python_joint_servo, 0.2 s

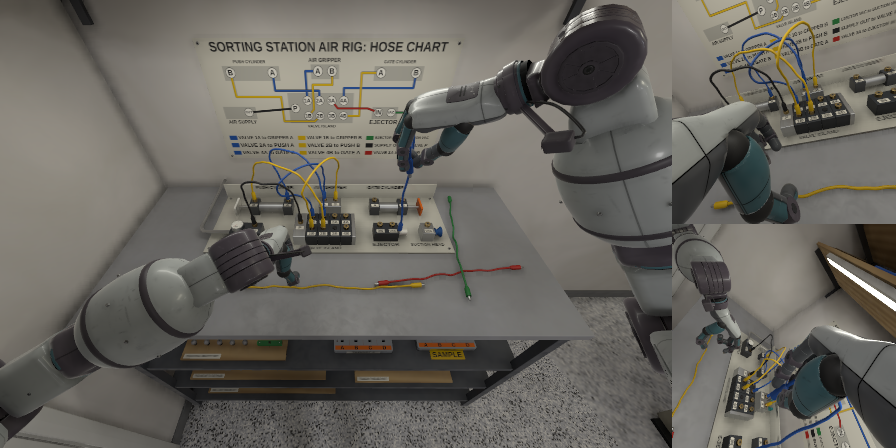R joints 53 43 -17 129 77 -86 -17, 550 -146 401, 36 9 -93, 30 93 21, 0, tips 18 50 152, 36 70 156, 8 62 152. L joints 36 46 -48 135 17 -88 81, 526 110 113, 12 -24 -96, -97 -26 -5, 35, tips 23 -20 140, 23 -97 141, 9 -54 93. Torso joints 563. Base. Head 0 45. Camera 116 0 666, 71 0 -71, 0 -100 0
right.servo_j([0.923, 0.754, -0.300, 2.251, 1.349, -1.501, -0.294])
right.gripper.move(0.000)
right.move_thumb(0.018, 0.050, 0.152)
right.move_index(0.036, 0.070, 0.156)
right.move_middle(0.008, 0.062, 0.152)
left.servo_j([0.624, 0.796, -0.843, 2.354, 0.294, -1.527, 1.421])
left.gripper.move(0.035)
left.move_thumb(0.023, -0.020, 0.140)
left.move_index(0.023, -0.097, 0.141)
left.move_middle(0.009, -0.054, 0.093)
torso.move(0.563)
base.move(0.000, 0.000, 0.000)
head.move(-0.001, 0.785)

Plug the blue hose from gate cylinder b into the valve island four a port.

right.servo_j([0.933, 0.757, -0.300, 2.314, 1.359, -1.520, -0.223])
right.move_thumb(0.024, 0.071, 0.145)
right.move_index(0.032, 0.056, 0.150)
right.move_middle(0.008, 0.056, 0.149)
left.servo_j([0.623, 0.796, -0.843, 2.354, 0.293, -1.528, 1.421])
left.gripper.move(0.036)
